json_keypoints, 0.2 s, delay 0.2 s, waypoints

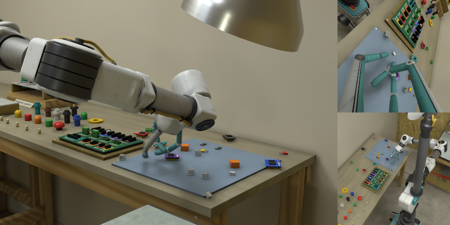R 426 -383 34, 23 67 -71, 93 6 36, 45, tips 0 -23 200, -38 -22 123, -16 9 200. Base. Camera -448 -1244 418, 72 66 -22, 67 -74 2
{"arm": {"points": [399.5, -463.2, 118.7, 396.4, -385.0, 22.2, 456.6, -381.0, 45.1], "thumb": [0.0, -23.1, 200.0], "index": [-38.1, -22.2, 122.8], "middle": [-16.4, 9.2, 199.9]}, "base": [0.0, 0.0, 0.000]}

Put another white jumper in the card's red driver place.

{"arm": {"points": [402.6, -450.7, 112.9, 401.3, -372.4, 17.0, 457.8, -368.6, 38.5], "thumb": [0.0, -17.9, 199.8], "index": [-37.7, -22.2, 123.1], "middle": [-15.5, 8.5, 199.6]}, "base": [0.0, 0.4, 0.000]}
